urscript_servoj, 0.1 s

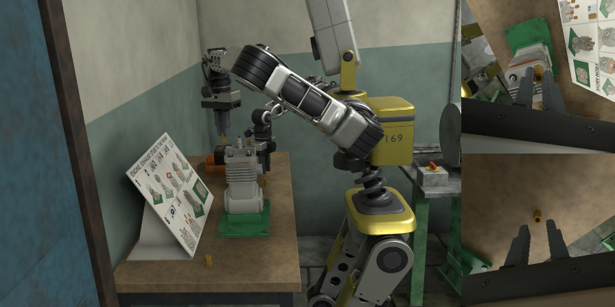R joints 101 86 -117 131 -100 78 -104, 297 -331 66, 0 0 -100, -50 -87 0, 24. L joints 128 16 -104 90 127 -89 129, 397 21 315, -1 1 -100, 86 -50 -1, 13. Torso joints 429. Base. Camera 234 1195 616, 12 -95 -30, -99 -10 -8
servoj([1.7557, 1.5070, -2.0374, 2.2883, -1.7487, 1.3562, -1.8180]) # right
rq_move(198) # right
servoj([2.2407, 0.2740, -1.8121, 1.5757, 2.2145, -1.5504, 2.2543]) # left
rq_move(225) # left
set_torso([0.429])
set_base([0.000, 0.000, 0.0000])

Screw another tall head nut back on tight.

servoj([1.7556, 1.5045, -2.0374, 2.2875, -1.7480, 1.3556, -1.8165]) # right
servoj([2.2573, 0.2034, -1.8381, 1.5617, 2.2494, -1.5012, 2.4751]) # left
rq_move(240) # left
